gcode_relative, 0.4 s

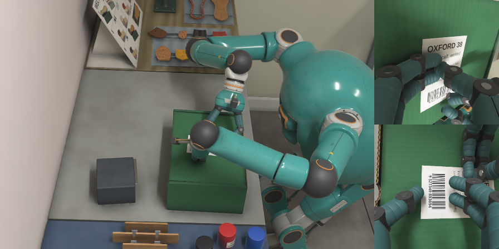R 440 163 140, 30 51 -80, 95 -23 21, 30, tips 0 -24 146, 12 23 147, -12 23 147. L 509 178 129, -13 -60 -79, -20 -76 61, 0, tips 0 6 144, 12 -2 144, -12 -3 144. Base. Camera 833 1269 1231, -19 -72 -67, -98 21 5

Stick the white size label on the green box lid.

T1 G91 G1 X-7.0 Y-74.0 Z8.6 A0.0 B0.0 C0.0 S30.1
